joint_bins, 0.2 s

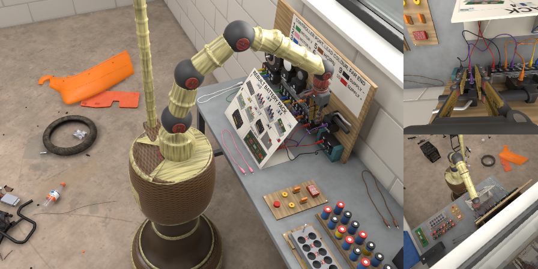R joints 10 14 27 83 2 49 -9, 657 -106 236, 12 0 -99, 4 100 1, 23. Torso joints 221. Base. Camera -315 -1125 1483, 26 64 -72, 93 -37 1

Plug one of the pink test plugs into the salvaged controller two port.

129 108 127 143 126 134 142 78 128 128 128 128
